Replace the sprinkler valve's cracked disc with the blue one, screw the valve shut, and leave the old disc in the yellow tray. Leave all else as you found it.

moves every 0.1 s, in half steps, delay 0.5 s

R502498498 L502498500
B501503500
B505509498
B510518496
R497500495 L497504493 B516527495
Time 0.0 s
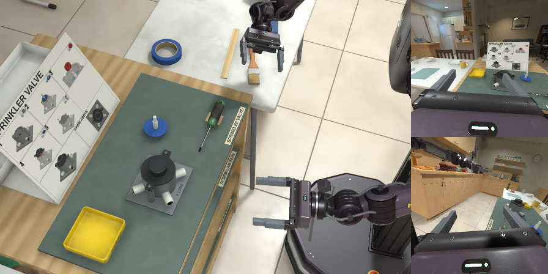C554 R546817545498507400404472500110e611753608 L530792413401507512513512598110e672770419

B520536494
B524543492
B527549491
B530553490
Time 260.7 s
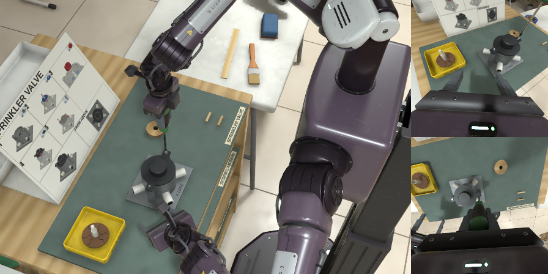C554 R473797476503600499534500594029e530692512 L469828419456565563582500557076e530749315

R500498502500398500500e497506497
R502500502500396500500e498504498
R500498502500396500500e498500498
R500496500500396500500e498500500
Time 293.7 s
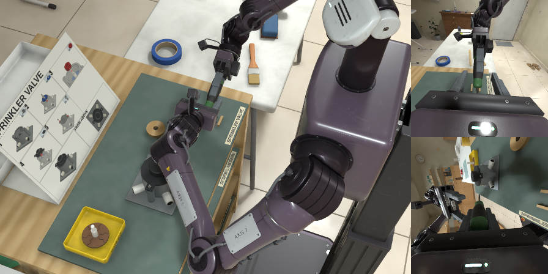C554 R507814510468538413513593535029e593735565 L504806504535538586592502462056e505788374

L516514538
L517514536e508510539
L516512532
L513510525
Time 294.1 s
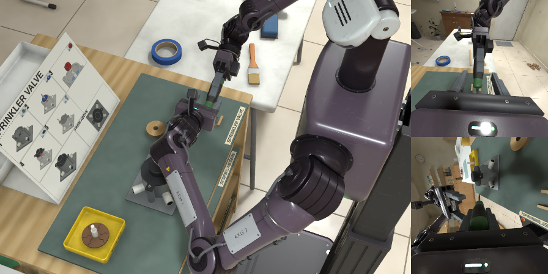C554 R506814510468537413513593535029e593735565 L504806505535538586592502462056e505788375

L510508519
L507504508
L502500500
hold
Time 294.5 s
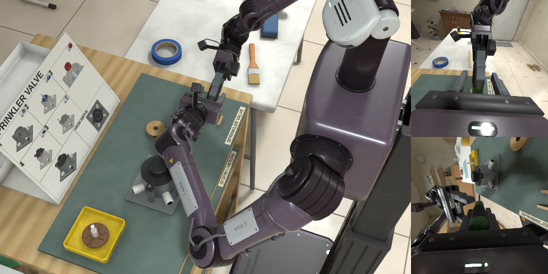C554 R506814510468537413513593535029e593735565 L507810513535538586592501462056e506790382

L503498497500500498460
L503498497500500498460
L502498498500500500460
hold
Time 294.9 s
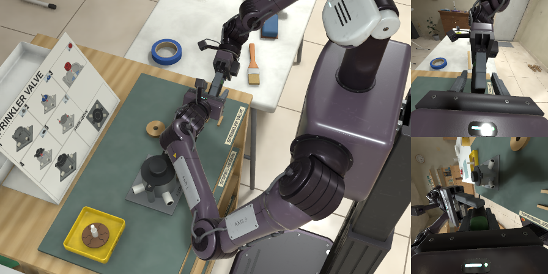C554 R506814510468537413513593535029e593735565 L509812518535538586592501462056e507790387

hold
L501498496502500500460
L503498497502500500467
hold
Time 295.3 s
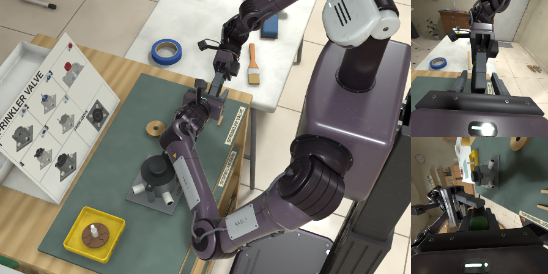C554 R506814510468537413513593535029e593735565 L509812518535537586592500462056e507790387

hold
hold
hold
hold
